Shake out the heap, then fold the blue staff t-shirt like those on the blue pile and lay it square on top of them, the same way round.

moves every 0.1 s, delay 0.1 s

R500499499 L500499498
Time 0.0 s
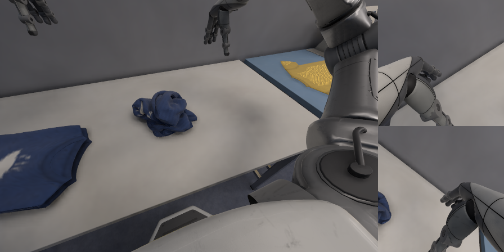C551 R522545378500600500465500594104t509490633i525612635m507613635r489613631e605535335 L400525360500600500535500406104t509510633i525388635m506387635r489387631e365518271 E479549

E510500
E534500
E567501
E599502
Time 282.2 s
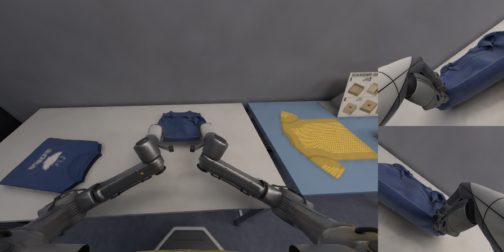C548 R516642364498593536494463593000t517540635i526555636m506559636r489552632e588636276 L461642363498593537505537407000t517457634i525442636m507440636r488448632e393632273 E500546

Rt506541478 Lt505461479
Rt506541478 L500499499t505461479
Rt506541478 Lt505461479
Rt506541478 Lt505461479
Rt506541478 Lt505461479
Rt506541478 Lt505461479
Rt506541478 Lt505461479
Rt506541478 Lt505461479
Rt506541478 Lt505461479
Rt506541478 Lt505461479
Rt506541478 Lt505461479
R500498500t506541478 L500498499t505461479
R500490505502500500500t506541478 L500490505502500500500t505461479
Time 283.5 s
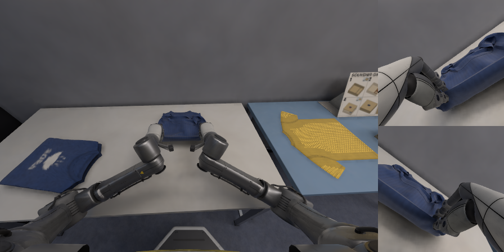C548 R516642364498593537494463593000t517540635i526555636m506559636r489552632e588636277 L460642363498593537505537407000t517457634i525442636m507441636r488448632e393632274 E500546

R499479512503500500500t506541478 L500479512503500500500t505461479
R499472516504500501500t506541478 L499472517504500500500t505461479
R499471518504500501500t506541478e497489521 L499471518504500500500t505461479e500489520
R499471517504500500500t506541478e497488521 L499471517504500500500t505461479e500488520
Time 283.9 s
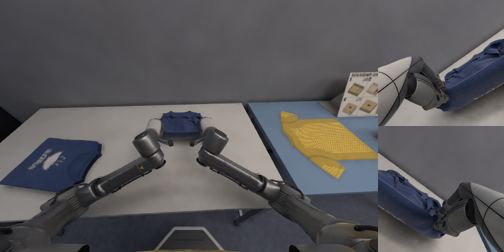C547 R516636368498592539494461592000t517540635i526555636m506559636r489552632e586634281 L460636367498592540505540408000t517457634i525442636m507441636r488448632e394630278 E500546

R499471517505500500500t506541478e496488520 L499471516505500500500t505461479e501488519
R499471516505500501500t506541478e496488519 L499471516505500500500t505461479
R499471517505500501500t506541478 L498471517505500501500t505461479
R499471517504500500500t506541478 L498471517504499501500t505461479
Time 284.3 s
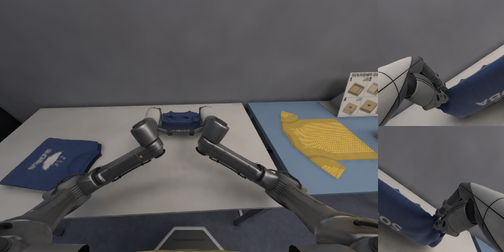C548 R516625376497589545495455589000t517541635i526555636m506559637r489552632e585629289 L460625374498589545505545411000t517457634i525442636m507441636r488448632e394625286 E500546

R499471517504500500500t506541478 L499471517504500500500t505461479
R499471517505500501500t506541478 L500470517505500500500t505461479
R499471516505500501500t506541478 L499470516505500500500t505461479e501485517
R500471512505500500500t506541478 L499471512505500500500t505461479
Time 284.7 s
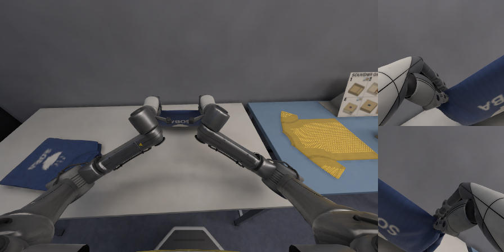C548 R515611385497586551495449586000t517541635i526555636m506559637r489552632e583624296 L459611383497586551505551414000t517457634i525442636m507440636r488448632e395620293 E500546

R500470507505500500500t506541478e499486514 L499470507505500500500t505461479
R500470503505500500500t506541478e500488513 L500470504505500500500t505461479
R500469502505500501500t506541478e499488512 L501469503505500501500t505461479
R500470502505500501500t506541478 L500470504505500501500t505461479
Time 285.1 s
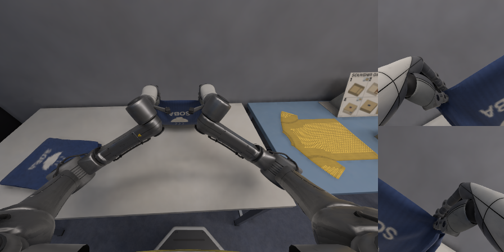C548 R515601389497583556495444583000t517541635i526555636m506559637r489552632e582619302 L459600387497583556505556417000t517457634i525442636m507440636r488448632e396615298 E500546

R500470503505500500500t506541478 L500470504505500500500t505461479
R500470503505500500500t506541478 L500470504505500500500t505461479
R500470503505500500500t506541478 L500470503505500500500t505461479e501486512
R500472500505500501500t506541478 L500472500505500500500t505461479
